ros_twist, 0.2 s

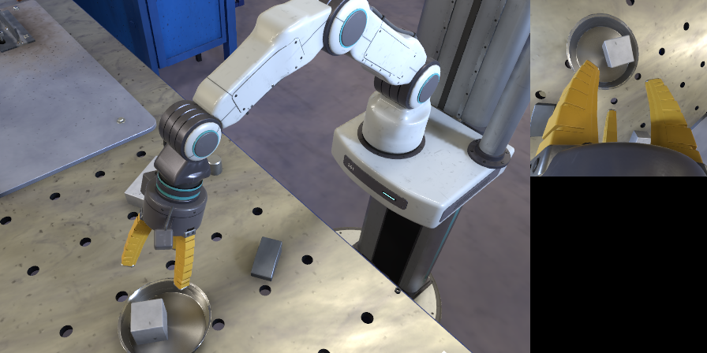R 662 22 115, 36 1 -93, 83 -45 32, 76. Camera 791 440 747, -43 -53 -73, -78 63 0

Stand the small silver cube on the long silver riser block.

twist: {linear: {x: 0.119, y: 0.108, z: -0.017}, angular: {x: 0.10, y: 0.10, z: -0.06}}
gripper: {position: 0.075}
